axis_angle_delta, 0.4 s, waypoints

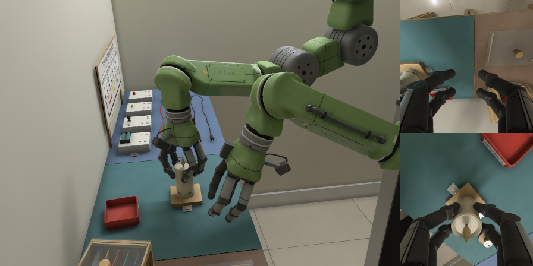R 511 -94 77, 0 0 -100, 75 -66 0, 20, tips 20 -17 145, 18 19 145, -18 21 146, -18 -21 146. L 447 94 112, 42 -4 -91, 11 99 1, 38, tips 18 28 147, 18 -27 146, -18 -27 146, -18 27 146. Base. Camera 540 680 569, -9 -89 -44, -99 12 -5

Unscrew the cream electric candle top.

right position: 0.0 -0.1 0.1; rotation: 0.11 -0.01 0.99 3.5; gripper: 2.7; thumb: 0.0 -0.4 0.1; index: 0.0 0.4 0.1; middle: 0.0 0.4 0.1; ring: 0.0 -0.4 0.1
left position: 0.0 -0.1 0.0; rotation: -1.00 0.05 -0.02 0.5; gripper: 3.8; thumb: 0.0 -0.1 0.0; index: 0.0 0.0 0.1; middle: 0.0 0.0 0.1; ring: 0.0 0.0 0.1
base: 0.0 -0.1 0.0
